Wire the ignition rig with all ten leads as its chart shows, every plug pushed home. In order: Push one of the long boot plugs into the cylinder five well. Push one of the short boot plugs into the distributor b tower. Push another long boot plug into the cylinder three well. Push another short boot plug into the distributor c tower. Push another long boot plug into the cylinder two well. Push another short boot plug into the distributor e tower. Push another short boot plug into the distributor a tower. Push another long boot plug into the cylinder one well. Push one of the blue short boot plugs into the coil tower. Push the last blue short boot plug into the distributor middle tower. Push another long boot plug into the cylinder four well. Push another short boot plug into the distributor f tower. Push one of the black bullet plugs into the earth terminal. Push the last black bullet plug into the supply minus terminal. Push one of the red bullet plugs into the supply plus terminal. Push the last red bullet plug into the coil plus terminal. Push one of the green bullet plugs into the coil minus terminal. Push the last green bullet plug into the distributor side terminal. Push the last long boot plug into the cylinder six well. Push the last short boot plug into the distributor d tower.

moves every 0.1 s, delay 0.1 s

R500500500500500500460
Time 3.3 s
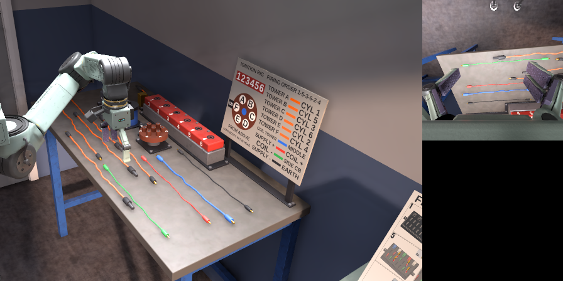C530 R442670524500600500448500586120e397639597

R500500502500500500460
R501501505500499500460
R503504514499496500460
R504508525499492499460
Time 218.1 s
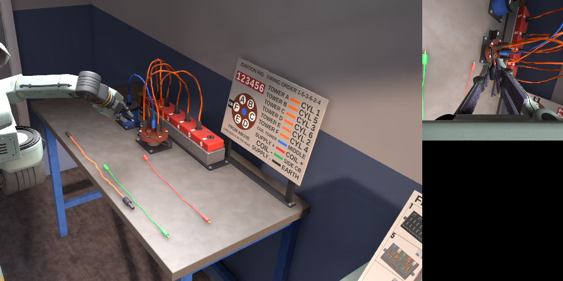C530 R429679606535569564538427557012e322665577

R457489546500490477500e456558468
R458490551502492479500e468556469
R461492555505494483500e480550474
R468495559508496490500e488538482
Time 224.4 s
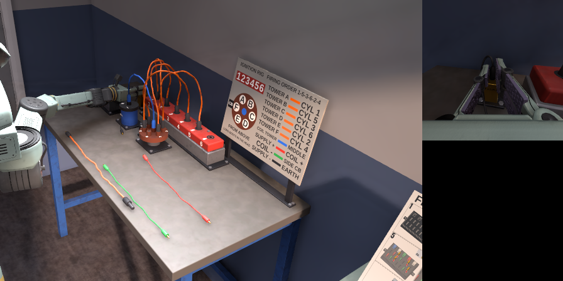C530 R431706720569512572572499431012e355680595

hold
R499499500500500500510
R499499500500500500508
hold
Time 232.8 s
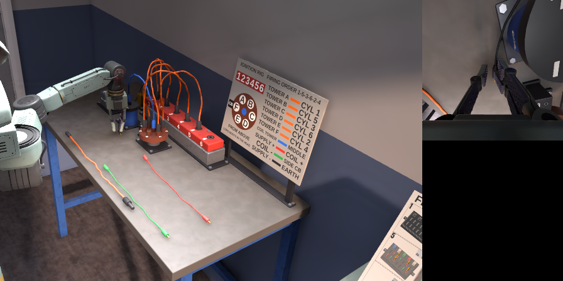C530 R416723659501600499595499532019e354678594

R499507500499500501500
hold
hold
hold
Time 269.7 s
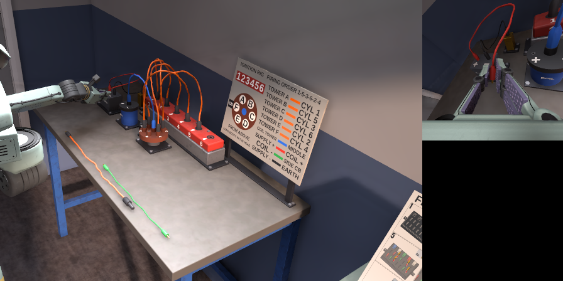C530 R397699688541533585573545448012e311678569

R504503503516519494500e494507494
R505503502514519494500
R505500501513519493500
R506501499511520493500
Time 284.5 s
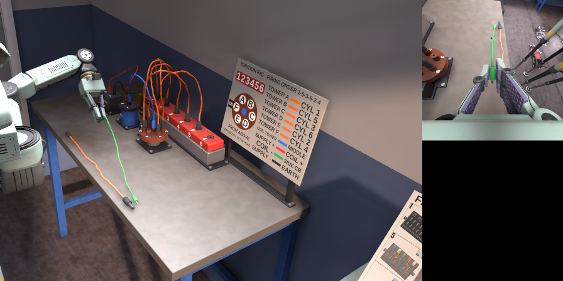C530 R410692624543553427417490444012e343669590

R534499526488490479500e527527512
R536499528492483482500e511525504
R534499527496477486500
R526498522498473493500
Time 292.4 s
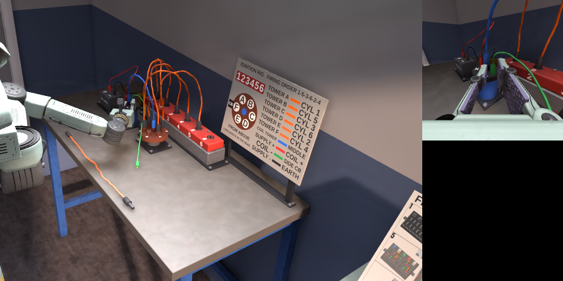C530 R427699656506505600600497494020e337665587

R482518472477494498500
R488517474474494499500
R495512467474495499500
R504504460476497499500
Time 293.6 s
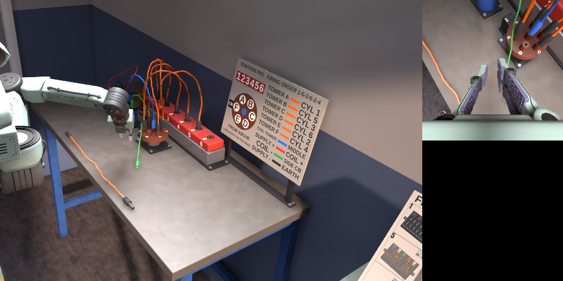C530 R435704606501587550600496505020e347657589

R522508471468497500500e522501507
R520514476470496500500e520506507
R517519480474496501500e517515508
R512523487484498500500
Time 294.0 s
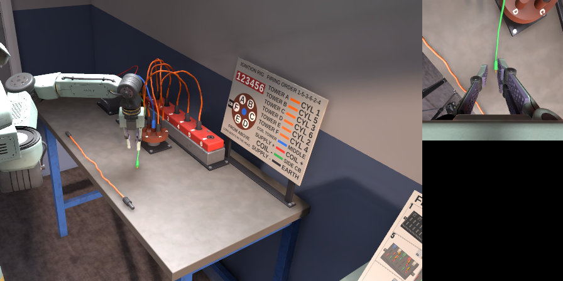C530 R444708594500600509599499511020e356661593

R507520493494499500500
R502514496
R500508498
R500504500
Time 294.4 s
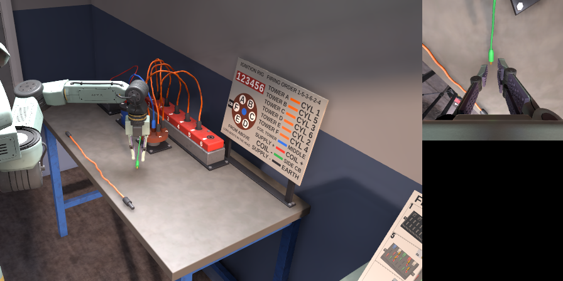C530 R447715591500600500599500512020e357665594

hold
hold
hold
R499505507502501500503
R497511514503502500500
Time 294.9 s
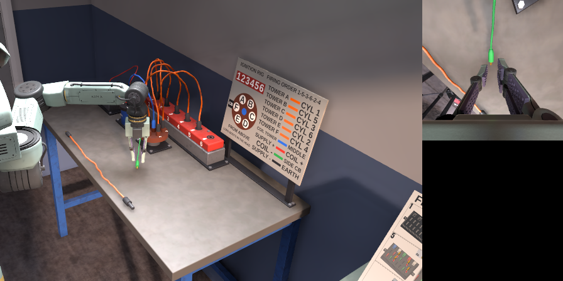C530 R447716592500600500599500512020e357666594

R496517517
R497519515502501500500e496506500
R498516509
R499510505
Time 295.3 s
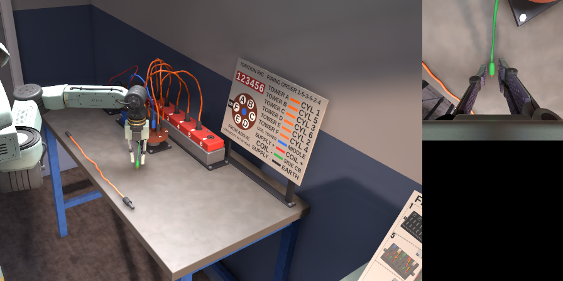C530 R445723598500600503599500510023e355668594

R500505502
hold
hold
hold
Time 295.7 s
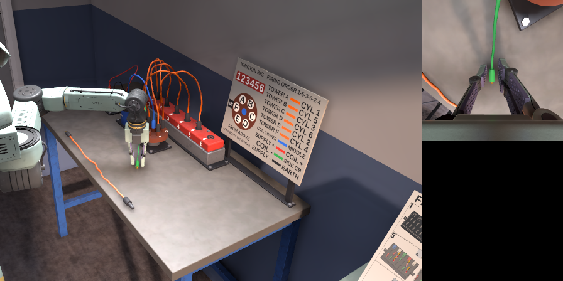C530 R445725599500600504599500510023e355669594

hold
R500500500500500500477
hold
hold
hold
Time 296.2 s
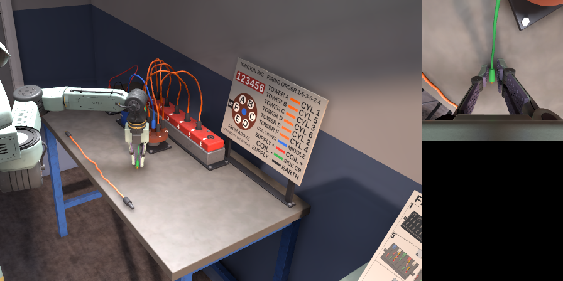C530 R445725599500600504599500510012e355669594

hold
hold
hold
hold
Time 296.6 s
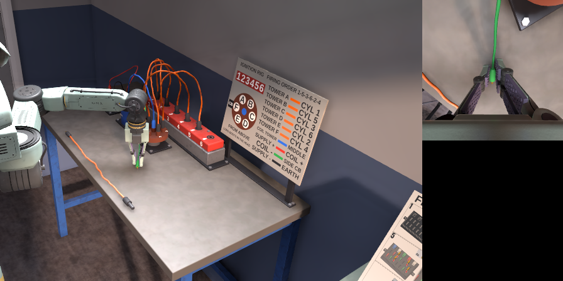C530 R445725599500600504599500510011e355669594

R500497500
R500492500
R499482502
R497475505503501500500
R494474510514502498500e490479494
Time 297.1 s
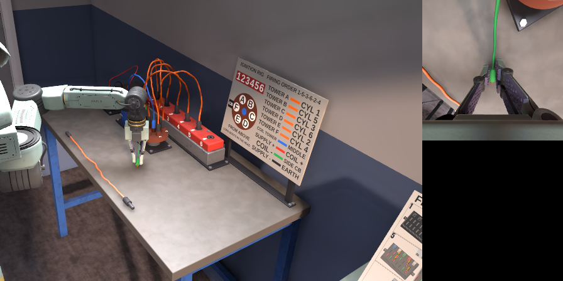C530 R445720599500600504599500510011e355666594

R491477513525503495500e481473489
R490481517530502493500
R488483521531501492500
R487486525529500491500
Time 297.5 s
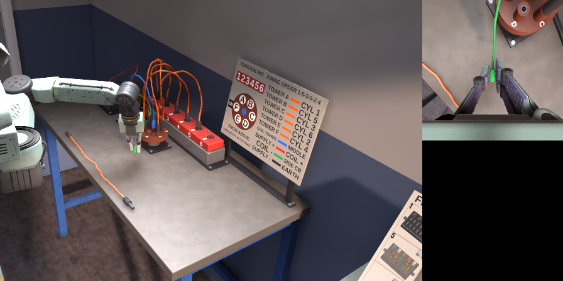C530 R441710606507592539599490505011e345657589

R487487527526499489500
R487488529524498487500
R487490530522498485500
R487492531520498484500
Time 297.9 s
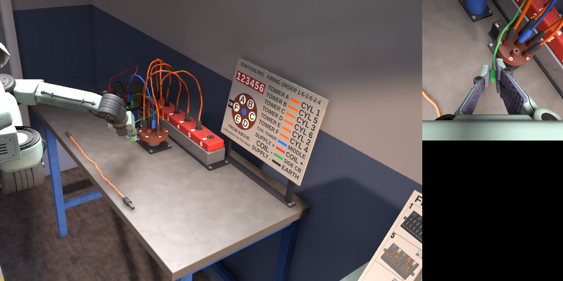C530 R435705617519569570596473501011e332660583

R488494531518499483500
R491496531517502482500e468534483
R495499530517506483500e469540481
R499502527517511487500e470541479
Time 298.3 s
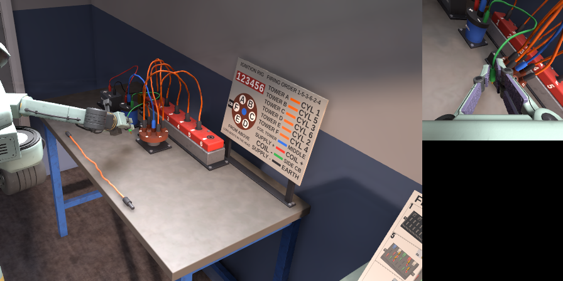C530 R431703630533543584587452490011e319673576

R502505524516515493500
R503506520515519500500
R503506516514521506500
R501504513513522511500
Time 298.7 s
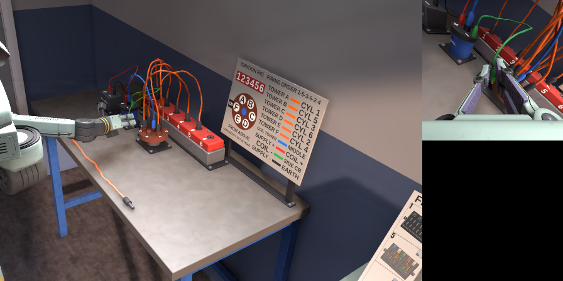C530 R432704639554522581579452461011e310682568

R499502512512522513500
R497499512511521512500
R495497513511521511500
R493495514510522511500
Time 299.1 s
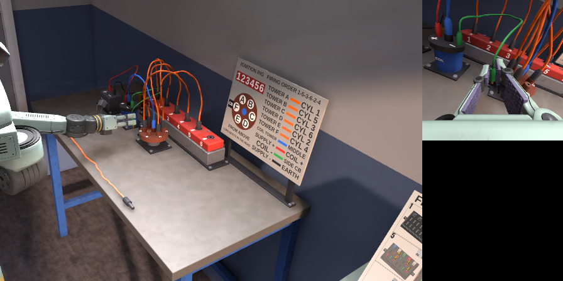C530 R431705644573520565568474432011e307673564

R492494513509522509500
R492493512508522506500
R493494512507522504500
R494494511505522503500
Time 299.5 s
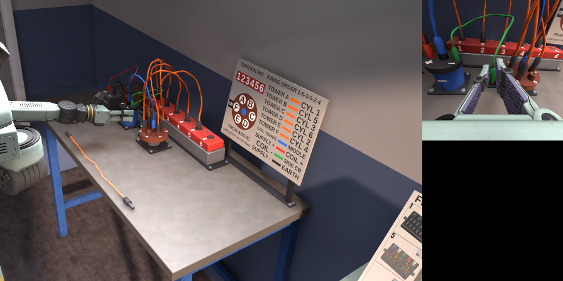C530 R428702649588523542545491411011e308671565

R495495510504523501500
R497496509504523499500
R498497509503523498500
R501498507502522497500
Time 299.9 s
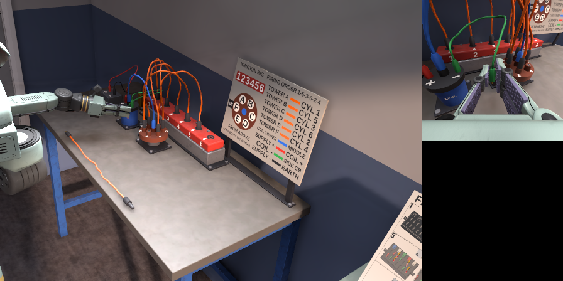C530 R426701653597522513514498401011e316678573

R505500506502521496500
R517505503501516497500e537511527
R529510500500510498500e532507520
R534509497
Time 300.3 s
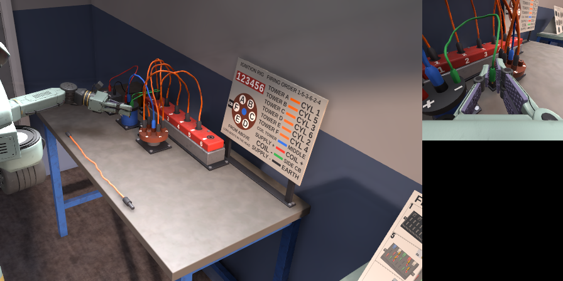C530 R430702655598518487487500401011e330683584

R530507496
R521506496
R515504497
R508501499
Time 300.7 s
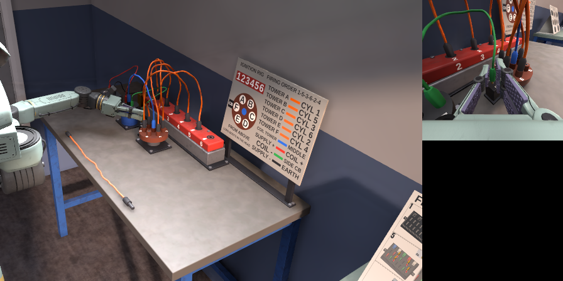C530 R441705654597517485485500401011e335685587

R505501499
hold
hold
hold
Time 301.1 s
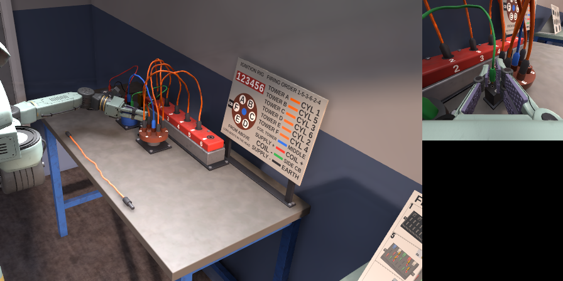C530 R443705654597517486485500401011e335685587

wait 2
R500502500
R499504500499500500500
R499506500
R500507501
R500507500
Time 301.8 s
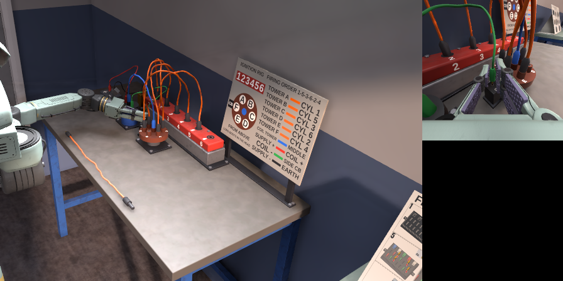C530 R443707654597517485485499401011e335686587

R500507500
hold
hold
hold
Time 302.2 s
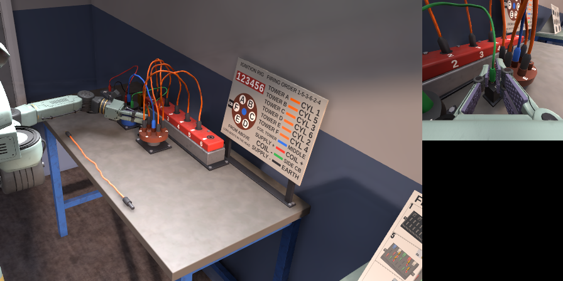C530 R443708654598516485485499401011e335688587

R500506500500500501500
R501510500
R501513500
R501515500
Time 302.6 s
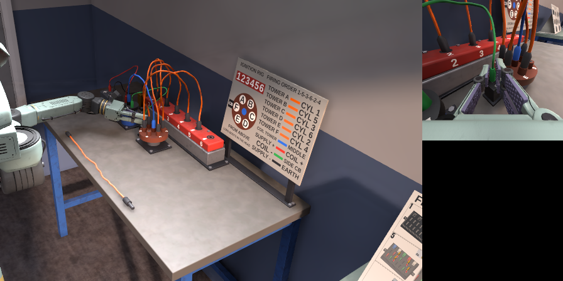C530 R443709654598516485485499401011e336689587

R501514500
hold
hold
R501507500
R501502500
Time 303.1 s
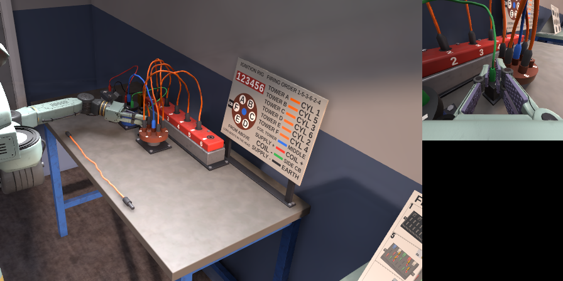C530 R443710654598515485485499401011e336689587

R501500500
R501498500
hold
hold
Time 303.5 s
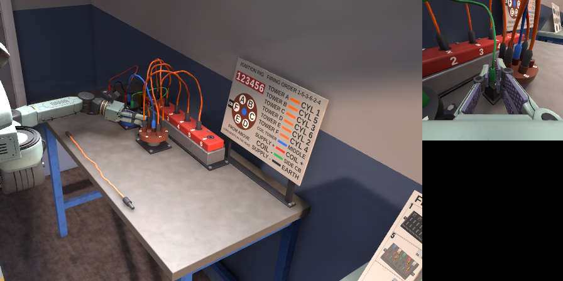C530 R443710654597517485485499401011e336688587

R500499500500500500510
R500499500500500499509
hold
R500501500500500500500
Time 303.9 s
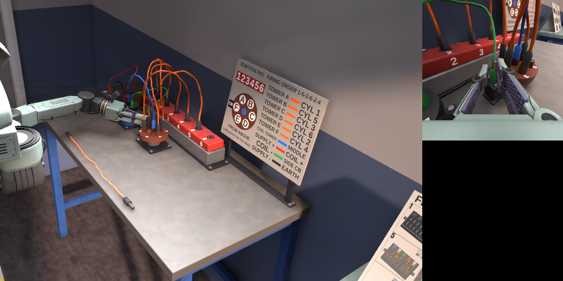C530 R443710654597517485485499401021e336688587

hold
hold
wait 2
R498497500
R495494501
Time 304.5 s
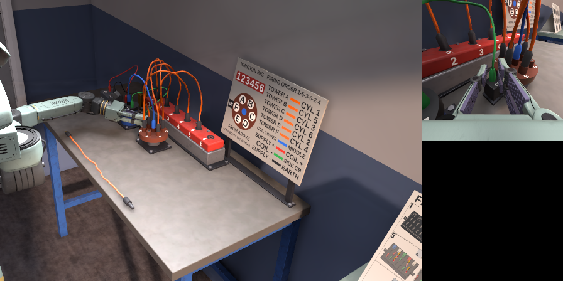C530 R443710654597517485485499401021e336688587

R486490503e495491499
R477490504
R467492504497496500500
R463495504494492499500
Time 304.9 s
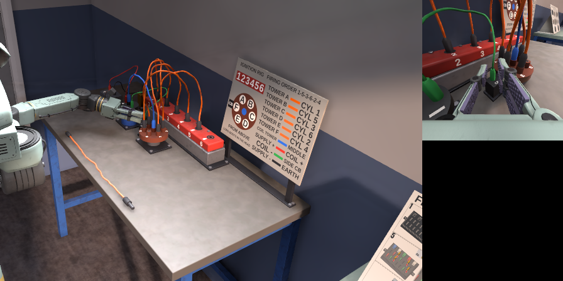C530 R436706655597517486486498401021e331685584

R471497501488485498500
R486499498483480497500
R494501496480478495500e466498472
R495501496480478494500e470499473
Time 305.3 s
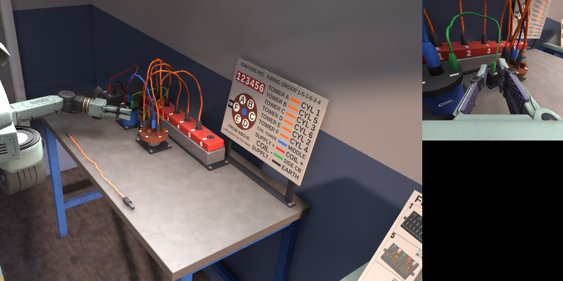C530 R426705655599513506508479402021e317685574

R496501495479478494500
R497502494479478493500
R498501494479479493500
R498502494479479493500
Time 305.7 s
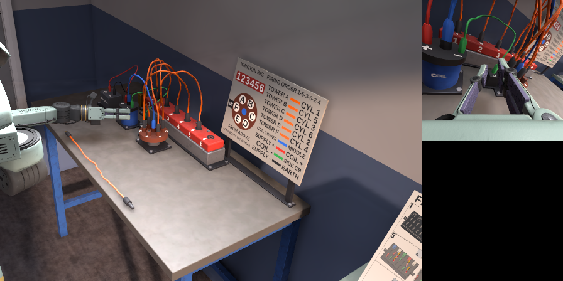C530 R425705653594509534534450420021e308686564

R499502493479479492500
R499502492480480492500
R501503491479480493500
R501502491479480493500
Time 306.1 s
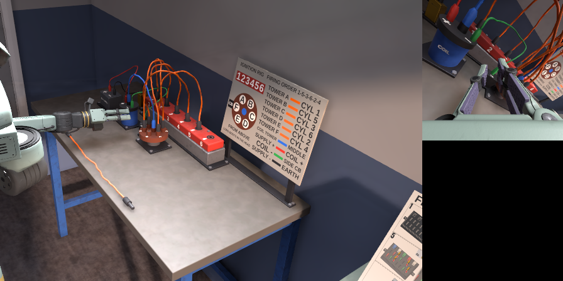C530 R424706650581512557546425451021e304688559

R503502490480480494500e502500503
R503502488481481496500
R505502486482481498500
R506501484482481499500
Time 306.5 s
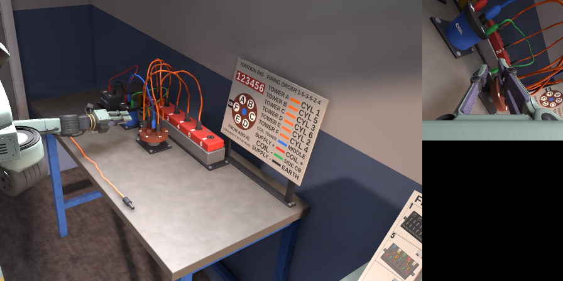C530 R426707645564525572547413488021e306686562

R507502482482481500500
R508501478483481502500
R510499474484482505500
R512497469484483507500
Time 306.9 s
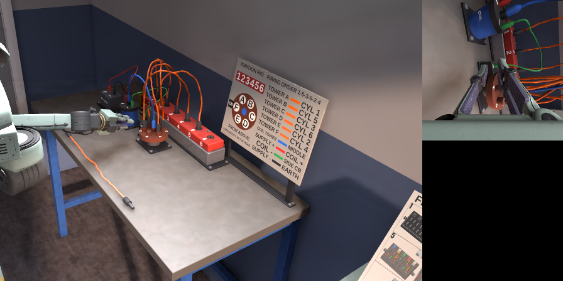C530 R429708636543544578546414523021e315680572

R514495462484484510500
R516493456484487511500
R517490449485490512500e555466528
R517489446485494512500e553467521
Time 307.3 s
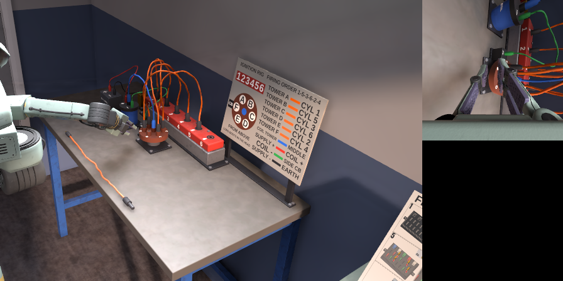C530 R434706620521566572548429551021e335667586

R517489444485499511500e548472515
R516490442485503510500e540465506
R515491439484506509500e535467502
R514492439484508508500e532480503
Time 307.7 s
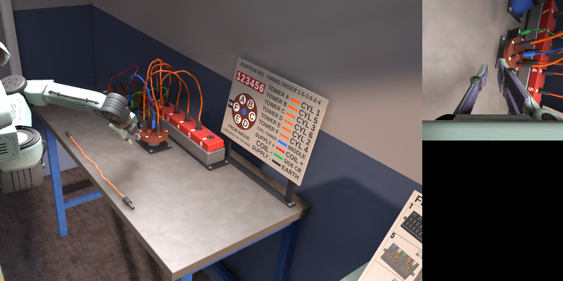C530 R441701596509581557557449564021e351653590

R512495439484510506500e531494505
R511499438483512505500e528502507
R509503436481513505500e529507507
R507506439481512506500e530509507
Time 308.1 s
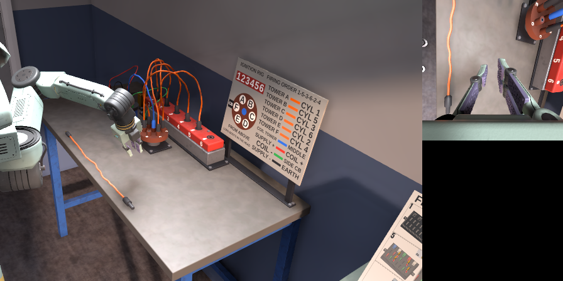C530 R446700570509593536571469564021e363653592

R506510440479511507500e531513507
R506515442478510507500e532519507
R505521448482507506500e530519506
R504525457488504504500e528515503
